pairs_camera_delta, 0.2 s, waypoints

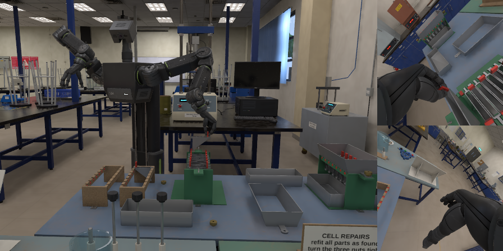R -584 -200 1521, -1 99 17, -54 14 -83, 81, tips 13 -10 103, 18 89 104, 3 90 105, -11 90 102, -24 88 86. L 99 41 1522, -15 97 17, -99 -15 1, 1, tips 13 -32 105, 20 -46 105, 5 -46 106, -9 -35 47, -18 -35 43. Base. Camera 562, 1 -99 -17

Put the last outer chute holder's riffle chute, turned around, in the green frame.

R: position x=+0 y=+0 z=-1 | L: position x=-2 y=+35 z=+1 rotation rx=+0.1 ry=+0.3 rz=+0.2 grip=-1 thumb thumb_x=+2 thumb_y=-18 thumb_z=-7 index index_x=-2 index_y=+8 index_z=-3 middle middle_x=+0 middle_y=+8 middle_z=-5 ring ring_x=+1 ring_y=+1 ring_z=+0 little little_x=+1 little_y=+1 little_z=+0 | base forward=+0 left=+0 turn_left=+0.0
